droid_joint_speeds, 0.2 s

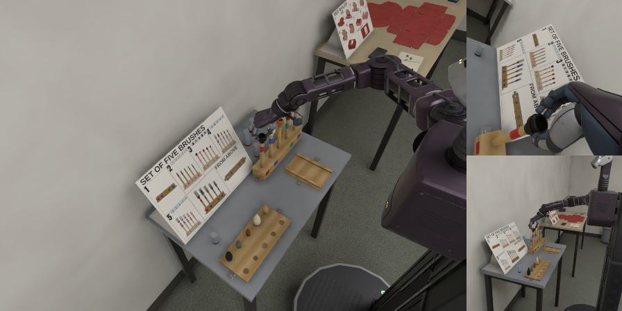R joints 69 53 -84 96 68 -41 7, 554 -166 233, 9 -1 -100, 76 64 6, 27, tips 8 19 104, 21 57 105, 5 60 106, -9 36 47, -19 35 43. Torso joints 775. Base. Camera 182 496 1058, 39 -50 -77, -84 -54 -7

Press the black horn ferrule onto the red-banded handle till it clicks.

[0.07, 0.03, 0.03, 0.07, 0.04, -0.09, 0.02, 0.52, 0.015, -0.009, -0.001, -0.002, 0.021, 0.000, 0.000, 0.003, -0.005, 0.001, -0.006, 0.017, -0.002, -0.005, 0.009, 0.000, 0.000, 0.000, 0.00]
